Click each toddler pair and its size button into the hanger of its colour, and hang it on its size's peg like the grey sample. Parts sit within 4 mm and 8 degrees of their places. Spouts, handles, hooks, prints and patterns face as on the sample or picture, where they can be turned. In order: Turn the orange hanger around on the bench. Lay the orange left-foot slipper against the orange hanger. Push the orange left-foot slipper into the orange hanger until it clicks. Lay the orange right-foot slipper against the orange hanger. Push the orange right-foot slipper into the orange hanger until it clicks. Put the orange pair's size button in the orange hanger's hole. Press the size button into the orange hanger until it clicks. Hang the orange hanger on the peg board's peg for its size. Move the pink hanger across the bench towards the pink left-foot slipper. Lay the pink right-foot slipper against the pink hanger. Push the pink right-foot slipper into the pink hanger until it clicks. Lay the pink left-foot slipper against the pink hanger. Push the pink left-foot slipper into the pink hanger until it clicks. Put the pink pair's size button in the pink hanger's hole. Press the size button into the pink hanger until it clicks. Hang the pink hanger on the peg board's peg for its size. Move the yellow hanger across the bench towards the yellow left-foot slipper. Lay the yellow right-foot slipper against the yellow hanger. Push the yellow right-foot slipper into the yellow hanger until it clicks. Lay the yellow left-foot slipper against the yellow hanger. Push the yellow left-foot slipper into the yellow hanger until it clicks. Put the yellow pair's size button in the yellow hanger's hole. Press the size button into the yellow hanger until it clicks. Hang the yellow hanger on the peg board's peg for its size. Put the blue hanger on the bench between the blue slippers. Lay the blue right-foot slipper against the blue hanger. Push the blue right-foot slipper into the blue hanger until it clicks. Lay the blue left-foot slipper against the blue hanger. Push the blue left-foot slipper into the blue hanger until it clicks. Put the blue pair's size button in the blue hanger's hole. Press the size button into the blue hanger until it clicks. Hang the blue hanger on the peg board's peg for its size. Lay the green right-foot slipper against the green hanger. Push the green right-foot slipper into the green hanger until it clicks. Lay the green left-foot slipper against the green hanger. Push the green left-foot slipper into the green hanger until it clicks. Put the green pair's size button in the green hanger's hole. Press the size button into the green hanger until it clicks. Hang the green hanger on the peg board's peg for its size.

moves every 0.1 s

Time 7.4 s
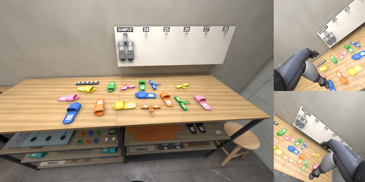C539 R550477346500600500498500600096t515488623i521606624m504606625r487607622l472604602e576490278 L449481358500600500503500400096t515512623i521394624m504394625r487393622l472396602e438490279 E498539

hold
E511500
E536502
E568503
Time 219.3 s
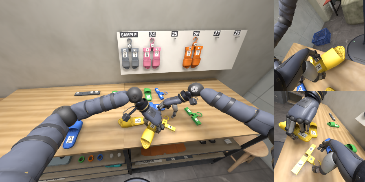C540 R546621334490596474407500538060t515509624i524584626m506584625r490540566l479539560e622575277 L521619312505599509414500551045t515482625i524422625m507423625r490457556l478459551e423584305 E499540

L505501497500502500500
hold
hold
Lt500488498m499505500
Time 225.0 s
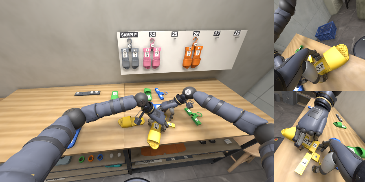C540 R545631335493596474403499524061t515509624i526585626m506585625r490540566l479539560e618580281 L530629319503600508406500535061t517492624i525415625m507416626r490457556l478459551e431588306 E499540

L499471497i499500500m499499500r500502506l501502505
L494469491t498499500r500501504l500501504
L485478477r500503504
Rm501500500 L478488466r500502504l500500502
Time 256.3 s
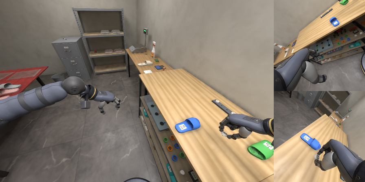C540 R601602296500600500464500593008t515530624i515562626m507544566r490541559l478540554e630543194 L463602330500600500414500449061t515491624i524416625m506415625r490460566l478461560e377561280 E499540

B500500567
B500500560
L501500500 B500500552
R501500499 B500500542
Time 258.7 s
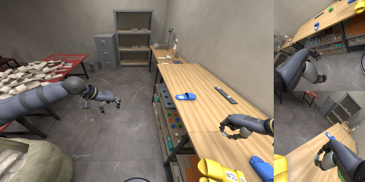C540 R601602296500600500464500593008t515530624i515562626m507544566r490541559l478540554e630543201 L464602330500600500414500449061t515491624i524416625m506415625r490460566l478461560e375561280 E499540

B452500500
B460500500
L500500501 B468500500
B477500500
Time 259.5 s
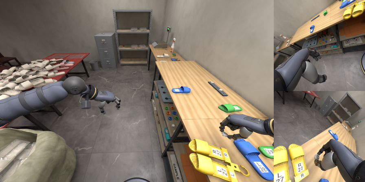C540 R601602296500600500464500593008t515530624i515562626m507544566r490541559l478540554e630543198 L464602330500600500414500449061t515491624i524416625m506415625r490460566l478461560e375561276 E499540

B500500470
R501500498 L502499499 B500500459
B500500449
R501500499500501501500 L501500500 B500500441
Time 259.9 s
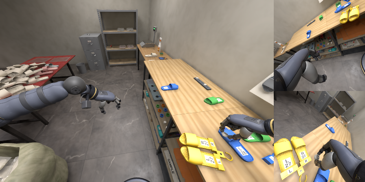C540 R601602296500600500464500593008t515530624i515562626m507544566r490541559l478540554e630543201 L464602330500600500414500449061t515491624i524416625m506415625r490460566l478461560e374561274 E499540

B500500435
B500500429
B500500425
R501500499 B500500422
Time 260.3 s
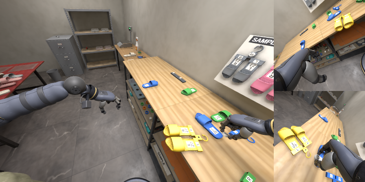C540 R601602296500600500465500594008t515530624i515562626m507544566r490541559l478540554e630543201 L464602330500600500414500449061t515491624i524416625m506415625r490460566l478461560e374561273 E499540

L501500500 B500500422
B500500423
B500500426
B500500431
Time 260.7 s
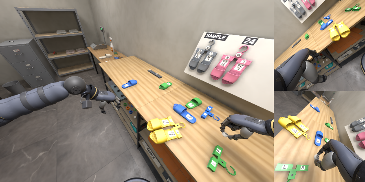C540 R601602296499600500465500594008t515530624i515562626m507544566r490541559l478540554e630543200 L464602330500600500414500449061t515491624i524416625m506415625r490460566l478461560e374561274 E499540

B500500438
R499500500 B500500446
B500500455
L499500499 B500500466
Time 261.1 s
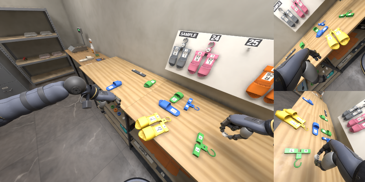C540 R601602296499600500465500594008t515530624i515562626m507544566r490541559l478540554e630543199 L464602330500600500414500449061t515491624i524416625m506415625r490460566l478461560e375561276 E499540

B500500477
R499499501 L498500500 B500500489
R498499501500499499500 L498500500
R499500501
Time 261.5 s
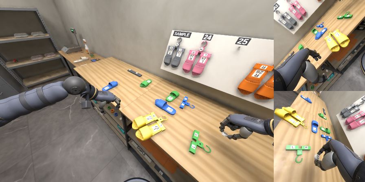C540 R601602296500600500464500593008t515530624i515562626m507544566r490541559l478540554e630543198 L464602330500600500414500449061t515491624i524416625m506415625r490460566l478461560e375561277 E499540

R500500500500500500500
hold
R500500500
hold
hold
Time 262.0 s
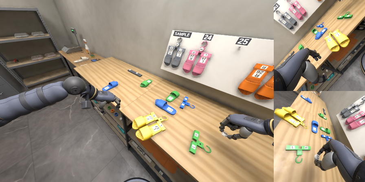C540 R601602296500600500465500594008t515530624i515562626m507544566r490541559l478540554e630543198 L464602330500600500414500449061t515491624i524416625m506415625r490460566l478461560e375561277 E499540

hold
hold
R494502504500494501500
R487504508500488501500
R482506512500482502500
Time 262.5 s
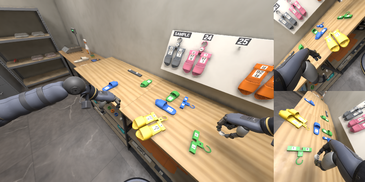C540 R599603297499600500459500591008t515530624i515562626m507544566r490541559l478540554e632544201 L464602330500600500414500449061t515491624i524416625m506415625r490460566l478461560e375562277 E499540

R478507515501476503500
R475507516502470504500
R474508516502466505500
R475508516502464505500t501509498i501492498
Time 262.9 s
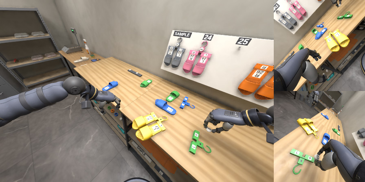C540 R587606304493600500423495564008t515530624i515562626m507544566r490541559l478540554e637550217 L464602330500600500414500449061t515491624i524416625m506415625r490460566l478461560e375561277 E499540

R476507516503463504500t501510498i501490498m500501499r500501499l501501499
R476507516504464504500t501511497i501489497m500501498r500501498l501501498
R477507515505464505500t501511497i502487496
R478507514505464505500t501512496m500500498r500501498l500501498
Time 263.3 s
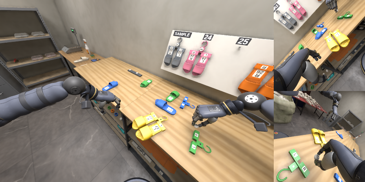C540 R577610311486599500402486513008t515531624i515562626m507545564r490542558l479541552e638556240 L464602330500600500414500449061t515491624i524416625m506415625r490460566l478461560e375561277 E499540

R478507514506464504500t501513496i502487496
R478508514507464504500t501513496
R478507514507465504500e483511550
R478507514508465504500t501509498i501491498e480508548
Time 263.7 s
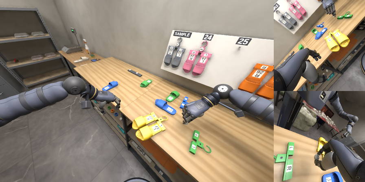C540 R567613317480598500410481460008t515531624i515561626m507545563r490543556l478542551e633562262 L464602330500600500414500449061t515491624i524416625m506415625r490460566l478461560e375561277 E499540

R478507514508465504500t501506499i501494499m500500501l500499501e477508546
R477507515509465504500i501493498m500500502r500499501
R476508516509465504500m500500503r500499502l501499502
R474508516510465504500
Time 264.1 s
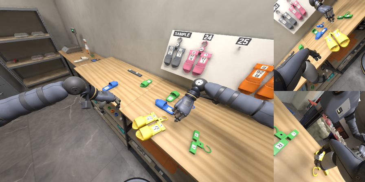C540 R557616324473596500445485418008t515530625i515562626m507544565r490542557l478541552e621566281 L464602330500600500414500449061t515491624i524416625m506415625r490460566l478461560e375561277 E499540

R473508516510467504500
R475507516509471504500e469503530
R478507514508476503500e473500524
R483505511507483502500e479499518
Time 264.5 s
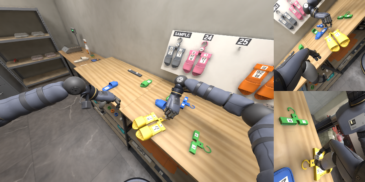C540 R546619331468595500487495401008t516530625i515562626m507544566r490542558l479541553e608569295 L464602330500600500414500449061t515491624i524416625m506415625r490460566l478461560e375562277 E499540

R487504508505489502500
R493502504502494501500
hold
hold
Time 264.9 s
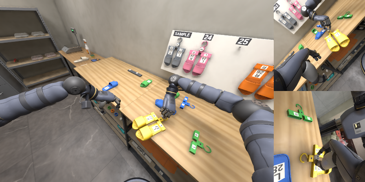C540 R542620333466594500498499400008t516530625i515562626m507544566r490542558l479541553e604569298 L464602330500600500414500449061t515491624i524416625m506415625r490460566l478461560e375561277 E499540

hold
R497507500499501500500
R494514499498501501500
R495515499
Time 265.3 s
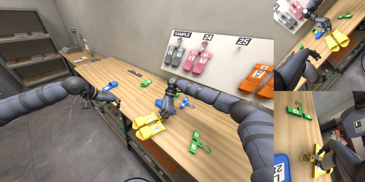C540 R541623333466594498497497400008t516530625i515562626m507544566r490542558l479541553e603570299 L464602330500600500414500449061t515491624i524416625m506415625r490460566l478461560e375561277 E499540

R498512500
R499509500
R500507499
hold
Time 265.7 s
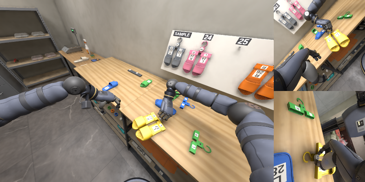C540 R540628333465594498497497400008t516530625i515562626m507544566r490542558l479541553e602573299 L464602330500600500414500449061t515491624i524416625m506415625r490460566l478461560e375561277 E499540

R500501500
hold
hold
R500500500t500506499i501495499r500500501l500500501
Rt500502500i500498500r500500501l500500501
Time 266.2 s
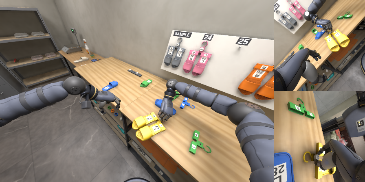C540 R540628333465594498497497400009t515530625i515562626m507544566r490542559l479541554e602573299 L464602330500600500414500449061t515491624i524416625m506415625r490460566l478461560e375561277 E499540

R500501500t500499500i500501500r500500499l500500499
R500500500t500498500i500502500r500500499l500500499
R500495500t500496500i499503500
R500491500500500499500t500496500i499504500
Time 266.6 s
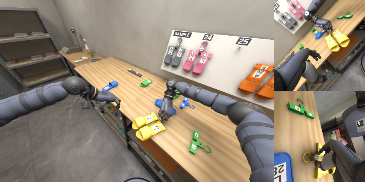C540 R540627333465594498497497400012t515528625i515564626m507545566r490542558l478541553e602573299 L464602330500600500414500449061t515491624i524416625m506415625r490460566l478461560e375561277 E499540

R499491503500500495500t500495499i500507499m500500502r500500502l501499502
R499493507501500490500t500498500i500505499m499501503r500500504l501498503
R498497509501500487500t500499500i500503499m499501504l501498503
R498499509501500486500m500500502r499500503l500499503e482489513
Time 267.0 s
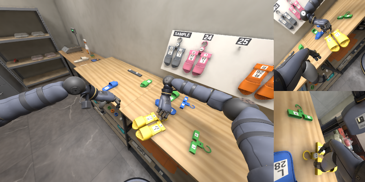C540 R540625335477597499497498400019t515524625i515570625m506545569r490542562l479539556e598570302 L464602330500600500414500449061t515491624i524416625m506415625r490460566l478461560e375561277 E499540

R499500509501500486500i500499500m500500502
R499500508501500487500m500500502r500500502l500500502
R499503505500500491500
R499505503500500496500m500500502l500500502
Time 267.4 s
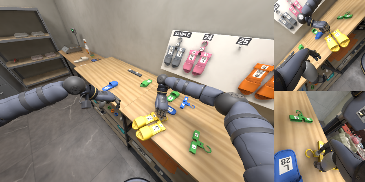C540 R540625339496600500497500400019t515524625i515570626m506545572r490542564l479538558e590567307 L464602330500600500414500449061t515491624i524416625m506415625r490460566l478461560e375561277 E499540

R500507501r500499501
R501507500
R501509501m500499501r500499501
R501512502r500499501
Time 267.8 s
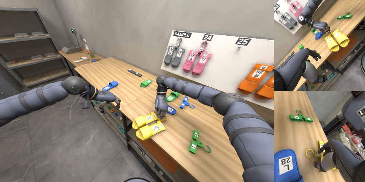C540 R540626339496600499497499400018t515524625i515569625m506544573r490541565l478538560e589568308 L464602330500600500414500449061t515491624i524416625m506415625r490460566l478461560e375562278 E499540

R501514503501500499500m500499501
R500517503
R500519503m500500501
R501522504i500500501
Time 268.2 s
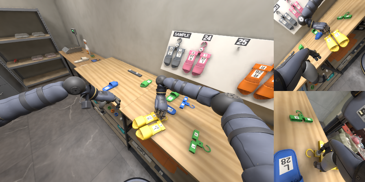C540 R540627340497600498497498400018t515524625i515569624m506544574r490540566l478539560e588568309 L464602330500600500414500449061t515491624i524416625m506415625r490460566l478461560e376562278 E499540

R501524505
R501526505
R501527505i500500502
R501526504
R501522504i500500503
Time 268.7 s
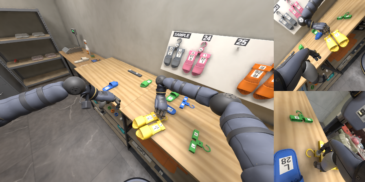C539 R541627341497600497497497400018t515524625i515570624m506544574r490540566l478539560e587569310 L464602330500600500414500449061t515491624i524416625m506415625r490460566l478461560e376562279 E499540

R501518503
R501514502
R501510501
R500506500
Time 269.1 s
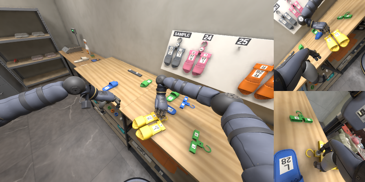C540 R540626340497600498497498400018t515524625i515569626m506544574r490540566l478539560e588568308 L464602330500600500414500449061t515491624i524416625m506415625r490460566l478461560e375561278 E499540

R500502500e506497497
R501498500e505492499
R501494499i500501500e504489500
R500490499i500501499e503489500
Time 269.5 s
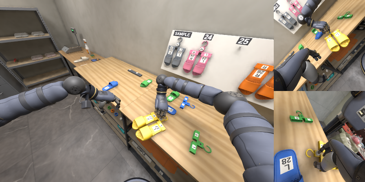C540 R540625339497600500497499400018t515524625i515570627m506544574r490540566l478539560e589565307 L464602330500600500414500449061t515491624i524416625m506415625r490460566l478461560e375561277 E499540

R500490500i500500499e502490500
R500494500i500500499e501494500
Re501496500
hold
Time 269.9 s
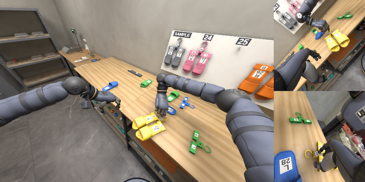C540 R540622339497600500497500400018t515524625i515569626m506544574r490540566l478539560e590562307 L464602330500600500414500449061t515491624i524416625m506415625r490460566l478461560e375561277 E499540

hold
hold
Rt500497501i500505501m499500504
Rt500486502i500517502m499503521
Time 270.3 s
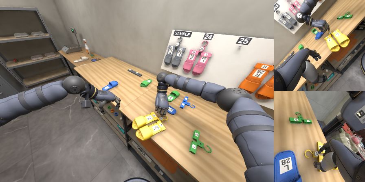C540 R540622339497600500497500400019t515523625i515571626m506544575r490540566l478539560e590562307 L464601330500600500414500449061t515491624i524416625m506415625r490460566l478461560e375561277 E499540

Rt500473501i503525501m498523542
Rt500470498i507527498m500555544
Rt500478496i506520497m501550528
Ri505511497m502539507
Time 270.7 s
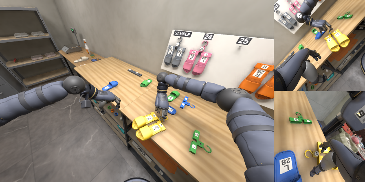C540 R540622339497600500497500400089t515492624i521602625m505589626r490540566l478539560e590562307 L464601330500600500414500449061t515491624i524416625m506415625r490460566l478461560e375561277 E499540

Ri503504499m501517500
hold
Rt500504501i501496500m500496499
R500497500500503500500t500512502i500489501m500489500
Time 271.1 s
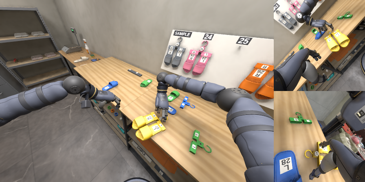C540 R540622339497600500497500400096t515489623i524604625m506604626r490540566l478539560e590562307 L464601330500600500414500449061t515491624i524416625m506415625r490460566l478461560e375561277 E499540

R500495500500508500500t500514501i500486500m500489499
R500494500500515500500t500512500i500488500m500488500
R500495499499521500500t500510500i500488500m500488500
R501496499499527500500t500512500i500487500m500488500
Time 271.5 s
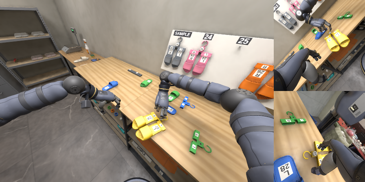C540 R540619339497600500476500403068t515505624i524587625m506588625r490540566l478539560e594562305 L464601330500600500414500449061t515491624i524416625m506415625r490460566l478461560e375561277 E499540

R500496500499532499500t500513500i500488500m500488500e521498488
R500496500499535499500t500510500i500495500m500489500
R500496499500536499500t500502500i500496500m500495500
R500497498500537500500t500502500m500497500
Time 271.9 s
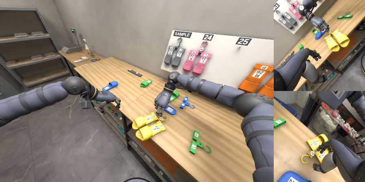C540 R540619339499600500432500427044t515517625i524576625m506575625r490540566l478539560e604562299 L464602330500600500414500449061t515491624i524416625m506415625r490460566l478461560e375561277 E499540

R500496499500537500500t500499500i500499500e529496477
R500497498500536499500t501512498i499495499m500494498r500500499l501501499e527493477
R500498496501536499500t500503500i500499500m500499500r500500501l501501500
R500500495501536500500t501511498i500494499m500495499r500500499l500500499
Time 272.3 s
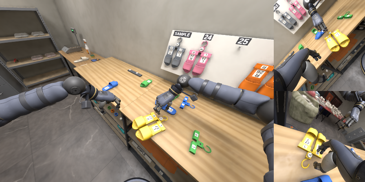C540 R540617338501600501403501474034t516523624i523572625m506571624r490540566l479539559e615560290 L464602330500600500414500449061t515491624i524416625m506415625r490460566l478461560e375561277 E499540

R500501496500537500500t499497500i501502500m500502501r500500501l500500501
R500501497500537500500e517491480
R499501497501537499500i500503501
R499502496501536499500
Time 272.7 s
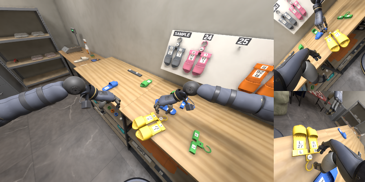C540 R540618336503600501404502529038t515521624i524574625m506573625r490540566l479539560e623557281 L464602330500600500414500449061t515491624i524416625m506415625r490460566l478461560e375561277 E499540

R499502495501535500500
R500502495501535500500
R499503496501535500500
R499502497502531500500
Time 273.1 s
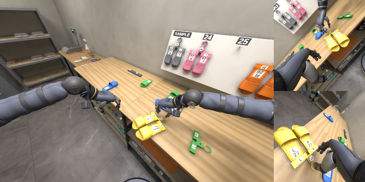C540 R540619334504600501431502573039t515520624i524574626m506573625r490540567l479539560e625556278 L464602330500600500414500449061t515491624i524416625m506415625r490460566l478461560e375561277 E499540

R499501498502526500500
R500501499501520500500e495500507
R500501499501514500500
R500500499500508500500
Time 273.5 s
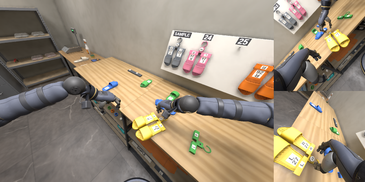C540 R540619333504600502457500590039t515520624i524574626m506573625r490540567l479539560e623557280 L464602330500600500414500449061t515491624i524416625m506415625r490460566l478461560e375562277 E499540

R500501499
hold
hold
R500509500
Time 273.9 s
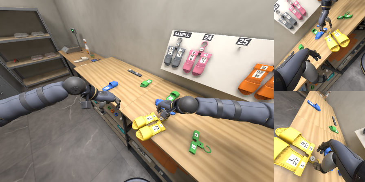C540 R540620333504600502459500591039t515520624i524574626m506573625r490540567l479539560e623558281 L464602330500600500414500449061t515491624i524416625m506415625r490460566l478461560e375562277 E499540

R500518500
R501524500
R501524500
R500518500
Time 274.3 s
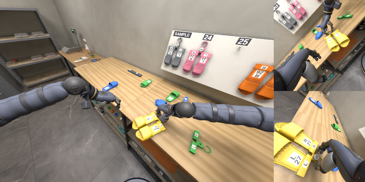C540 R540629333504600501459500591039t515520624i524574626m506573625r490540567l479539560e622562281 L464602330500600500414500449061t515491624i524416625m506415625r490460566l478461560e375562277 E499540

R500512500
R500506500
hold
hold
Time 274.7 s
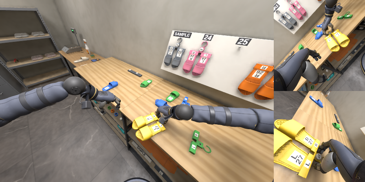C540 R540632333504600502459500591038t515520624i524573625m506573625r490540567l479539560e622564281 L464602330500600500414500449061t515491624i524416625m506415625r490460566l478461560e375562277 E499540

E492500
Ri500501500 E468500
E435500
E405500
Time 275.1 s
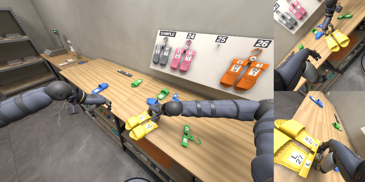C540 R528632337504600502449500586039t515520624i523574625m506573625r490540567l479539560e615564295 L453602325500600500420500440061t515491624i524416625m506415625r490460566l478461560e370562263 E493540

E389500
E392500
E415500
hold
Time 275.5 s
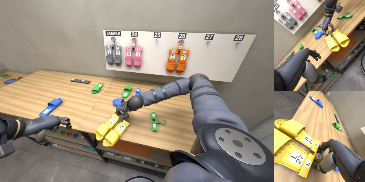C540 R473632338502600504415500553039t515520624i523574625m506573625r490540567l479539560e570564340 L412602292500600500457500410061t515491624i524416625m506415625r490460566l478461560e368562198 E465540

hold
Ri501500500
hold
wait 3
Rt500504500i500495500m500495500
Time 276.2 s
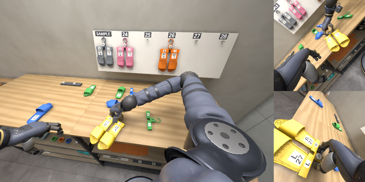C540 R468632336502600504413500549039t515520624i524574625m506573625r490540567l479539560e565564344 L409602288500600500462500408061t515491624i524416625m506415625r490460566l478461560e370562192 E462540

hold
Rm500495500
Rt500503501i499495500m500495500
Ri499495500m500495500
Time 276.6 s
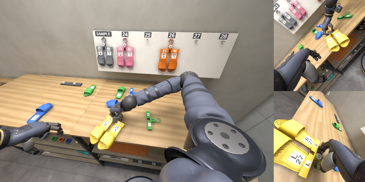C540 R468632336502600504413500548030t515524624i524570625m506568625r490540567l479539560e565564344 L409602288500600500462500408061t515491624i524416625m506415625r490460566l478461560e370562192 E462540

Rt500503500i500495500m500495500
Rt500501500i500494500m501500500
Ri500494500m500501500
Rt500504499i500498499m500498499
Rt501518495i499492497m499491497r500500498l500500498
